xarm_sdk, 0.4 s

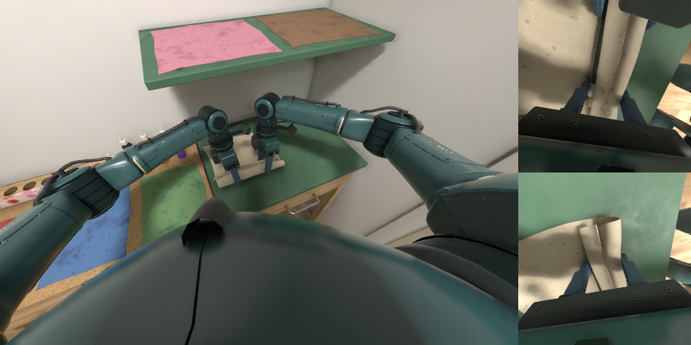R 480 -122 822, -19 8 -98, -97 -17 17, 54. L 461 -11 821, -16 -14 -98, -97 -17 18, 54. Base. Head -13 54. Camera 100 -16 1309, 57 -13 -81, -22 -97 0
right.set_servo_cartesian([479.6, -122.3, 821.5, 169.9, 6.1, -81.1])
right.set_gripper_position(419)
left.set_servo_cartesian([460.6, -10.9, 821.4, 169.5, -6.1, -79.1])
left.set_gripper_position(420)
base.move(0.0, 0.0, 0.0)
head.move(-12.9, 54.2)

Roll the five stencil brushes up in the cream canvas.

right.set_servo_cartesian([474.3, -122.7, 827.1, 160.3, 5.5, -81.6])
right.set_gripper_position(390)
left.set_servo_cartesian([454.7, -12.5, 826.9, 159.5, -5.8, -78.2])
left.set_gripper_position(391)
